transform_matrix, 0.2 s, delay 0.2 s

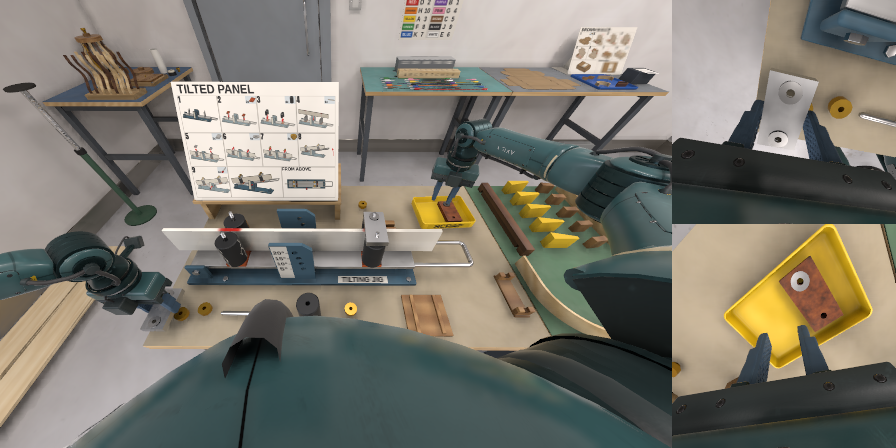R 526 -475 80, 1 0 -100, -59 -81 -1, 33. L 390 308 53, 1 0 -100, -26 -97 0, 48. Base. Head -15 49. Camera 105 -20 552, 64 -17 -75, -26 -97 0
right matrix: 0.805 -0.593 0.008 0.526 -0.593 -0.805 0.004 -0.475 0.005 -0.008 -1.000 0.080; gripper: 0.033
left matrix: 0.966 -0.259 0.008 0.390 -0.259 -0.966 -0.002 0.308 0.008 0.000 -1.000 0.053; gripper: 0.048
base: 0.000 0.000 0.000
head: -0.260 0.851

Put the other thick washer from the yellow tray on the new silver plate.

right matrix: 0.761 -0.648 0.008 0.545 -0.648 -0.761 0.005 -0.530 0.003 -0.009 -1.000 0.048
left gripper: 0.030
